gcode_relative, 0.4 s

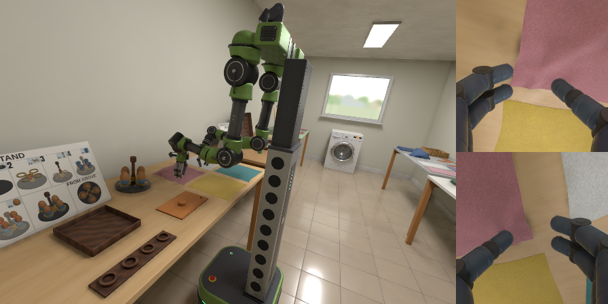R 451 -128 877, 0 0 -100, -19 -98 0, 38, tips 0 -28 145, 12 27 147, -12 27 146. L 447 123 875, 0 0 -100, 19 -98 0, 38, tips 0 28 145, 12 -27 147, -12 -27 146. Base. Camera -323 1123 1381, 41 -87 -26, -89 -45 11

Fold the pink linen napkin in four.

T1 G91 G1 X49.3 Y9.2 Z19.9 A-0.2 B0.0 C-13.5 S45.7
T1 M100 (thumb) 0.0 -2.9 0.2
T1 M100 (index) 0.0 2.6 0.1
T1 M100 (middle) 0.0 3.9 0.1
T2 G91 G1 X47.8 Y1.3 Z20.3 A0.3 B-0.1 C11.7 S44.3
T2 M100 (thumb) 0.0 1.0 0.0
T2 M100 (index) 0.0 -2.5 0.1
T2 M100 (middle) 0.0 -2.7 0.1
